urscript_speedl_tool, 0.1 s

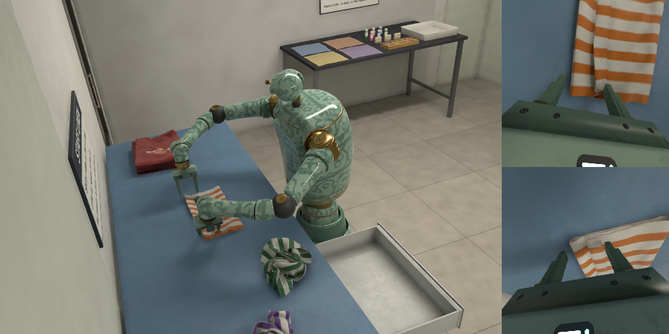R -403 1150 1735, 9 96 -28, 95 1 32, 70. L -284 1152 1438, -14 88 45, 95 -1 31, 70. Base. Camera 1986, -5 51 86, 100 9 0

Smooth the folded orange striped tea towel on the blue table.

speedl(in_tool([-0.002, -0.101, 0.004, 0.09, 0.13, -0.05]), a=5) # right
rq_move(93) # right
speedl(in_tool([0.001, -0.098, 0.003, 0.11, -0.15, 0.05]), a=5) # left
rq_move(92) # left
set_base([0.000, 0.000, 0.00])
